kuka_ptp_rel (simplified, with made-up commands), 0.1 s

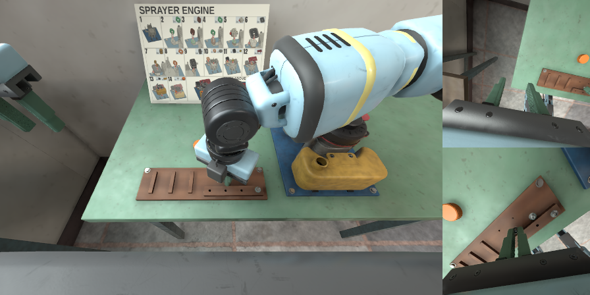R joints 137 15 -103 117 99 -76 129, 378 -9 36, 0 0 -100, -50 -87 0, 7. L joints 146 66 -89 119 -70 105 -125, 414 320 188, 0 1 -100, 0 -100 -1, 44. Torso joints 328. Base. Head 0 54. Camera 212 0 398, 58 0 -81, 0 -100 0

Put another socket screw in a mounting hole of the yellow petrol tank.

R: GRIP(4.4)
